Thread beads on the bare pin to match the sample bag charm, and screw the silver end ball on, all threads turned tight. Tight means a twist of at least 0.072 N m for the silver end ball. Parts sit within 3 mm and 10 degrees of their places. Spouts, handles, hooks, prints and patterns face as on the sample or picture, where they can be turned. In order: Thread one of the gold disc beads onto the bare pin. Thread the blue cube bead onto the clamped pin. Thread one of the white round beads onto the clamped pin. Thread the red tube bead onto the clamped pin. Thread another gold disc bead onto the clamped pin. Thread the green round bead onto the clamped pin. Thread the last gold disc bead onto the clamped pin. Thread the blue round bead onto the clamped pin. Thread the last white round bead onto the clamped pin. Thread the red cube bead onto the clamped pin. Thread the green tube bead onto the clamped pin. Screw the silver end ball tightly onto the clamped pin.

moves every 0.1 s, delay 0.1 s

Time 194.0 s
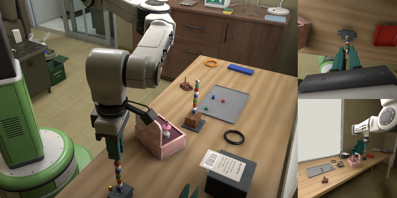C534 R480616363500600500450500413015e503557443

R501500500500558500500
R501499500500558500500e501497501
R501499500500558500500
R501499500500557500500
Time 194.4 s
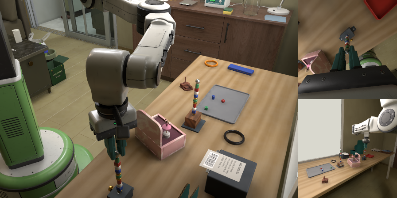C534 R480616364500600500405500468015e503557443

R501499500500540499500
hold
R501499500500504500500
hold
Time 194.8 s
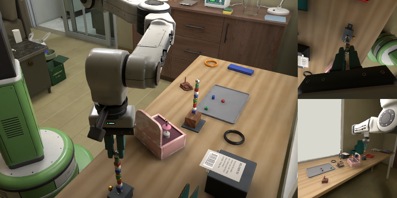C534 R480616364500600500400500504015e503557443

hold
R501499500500499500510
R501499500500499500507
hold
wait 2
